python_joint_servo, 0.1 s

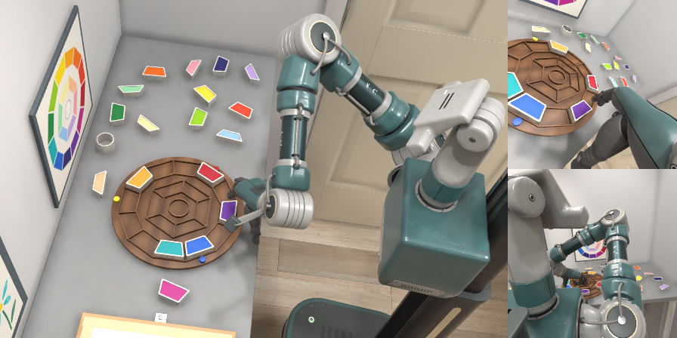R joints 124 8 -109 120 99 -100 156, 390 5 88, 3 -4 -100, 58 -81 5, 96, tips 15 -12 123, 24 106 124, 6 107 125, -10 41 66, -21 39 60. Torso joints 573. Base. Camera 361 696 1181, 2 -60 -80, -97 -19 11
arm.servo_j([2.173, 0.142, -1.903, 2.088, 1.734, -1.752, 2.731])
arm.gripper.move(0.096)
arm.move_thumb(0.015, -0.012, 0.123)
arm.move_index(0.024, 0.106, 0.124)
arm.move_middle(0.006, 0.107, 0.125)
arm.move_ring(-0.010, 0.041, 0.066)
arm.move_little(-0.021, 0.039, 0.060)
torso.move(0.573)
base.move(0.000, 0.000, 0.000)

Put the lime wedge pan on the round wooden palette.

arm.servo_j([2.173, 0.141, -1.902, 2.088, 1.736, -1.753, 2.732])
base.move(0.003, 0.002, 0.001)
